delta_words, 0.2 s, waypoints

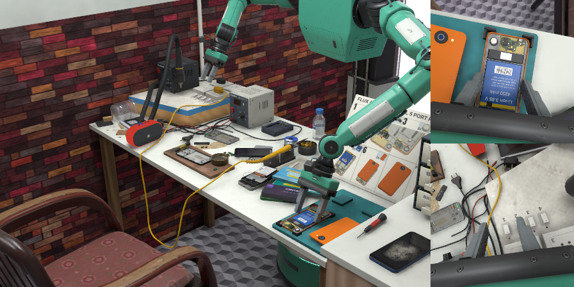R -64 684 2251, -43 86 -26, -51 1 86, 45. L 238 841 1377, -34 90 -27, -62 0 78, 64. Base. Camera 872, -2 40 92, 100 4 0

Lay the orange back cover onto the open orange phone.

R right 0 ccw 1 L near 1 tipaway 0 close 1 B500500500
